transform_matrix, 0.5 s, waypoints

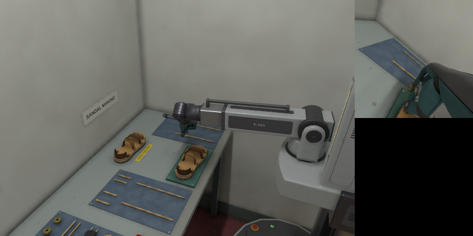R 622 -62 910, 1 -1 -100, 1 -100 1, 4, tips 18 29 104, 18 65 105, 7 32 70, -8 29 65, -17 31 56. Base. Camera 156 1114 1758, 34 -79 -51, -92 -40 0
matrix: 1.000 0.007 0.012 0.622 0.007 -1.000 -0.006 -0.062 0.012 0.006 -1.000 0.910; gripper: 0.004; thumb: 0.018 0.029 0.104; index: 0.018 0.065 0.105; middle: 0.007 0.032 0.070; ring: -0.008 0.029 0.065; little: -0.017 0.031 0.056
base: 0.000 0.000 0.000

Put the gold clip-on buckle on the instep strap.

matrix: 1.000 -0.002 0.007 0.557 -0.002 -1.000 -0.001 0.045 0.007 0.001 -1.000 0.908; gripper: 0.000; thumb: 0.018 0.033 0.102; index: 0.019 0.059 0.102; middle: 0.007 0.032 0.069; ring: -0.008 0.029 0.064; little: -0.016 0.031 0.057
